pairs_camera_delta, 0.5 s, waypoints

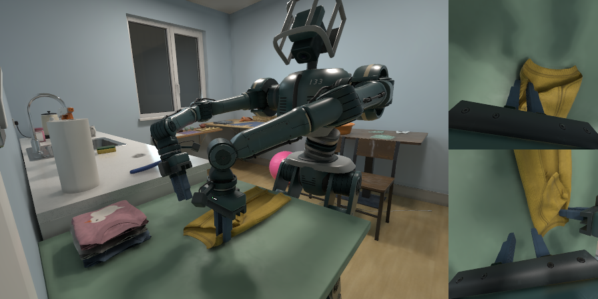R -119 138 650, 32 95 -5, 63 -25 -74, 33. L -2 210 541, 2 97 26, -70 -17 70, 14. Base. Camera 1182, -5 -97 -23

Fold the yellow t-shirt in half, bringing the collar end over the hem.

R: position x=+0 y=+0 z=+0 rotation rx=+0.1 ry=-0.4 rz=+0.1 | L: position x=+4 y=+4 z=-3 rotation rx=-0.1 ry=-0.1 rz=-0.1 grip=-8 | base forward=+0 left=+0 turn_left=+0.0
